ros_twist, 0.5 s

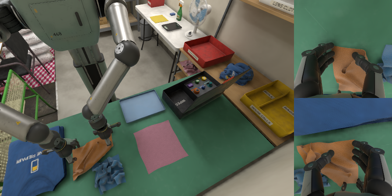R 538 -192 36, -2 0 -100, -100 0 2, 47, tips 0 -33 145, 23 32 147, 0 32 146, -23 32 147. L 511 4 18, -1 0 -100, 100 -2 -1, 45, tips 0 33 144, 23 -32 147, 0 -29 146, -23 -32 146. Base. Camera 863 121 820, -55 21 -81, 36 93 0

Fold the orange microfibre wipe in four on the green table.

right_twist: {linear: {x: -0.001, y: 0.000, z: -0.024}, angular: {x: 0.00, y: 0.00, z: 0.00}}
right_gripper: {position: 0.048}
right_thumb: {thumb_x: 0.000, thumb_y: 0.000, thumb_z: 0.000}
right_index: {index_x: 0.000, index_y: 0.000, index_z: 0.000}
right_middle: {middle_x: 0.000, middle_y: 0.000, middle_z: 0.000}
right_ring: {ring_x: 0.000, ring_y: 0.000, ring_z: 0.000}
left_twist: {linear: {x: 0.000, y: 0.000, z: 0.000}, angular: {x: 0.00, y: 0.00, z: 0.00}}
left_gripper: {position: 0.046}
left_thumb: {thumb_x: 0.000, thumb_y: 0.000, thumb_z: 0.000}
left_index: {index_x: 0.000, index_y: 0.000, index_z: 0.000}
left_middle: {middle_x: 0.000, middle_y: -0.005, middle_z: 0.001}
left_ring: {ring_x: 0.000, ring_y: 0.000, ring_z: 0.000}
cmd_vel: {linear: {x: 0.000, y: 0.000}, angular: {z: 0.000}}
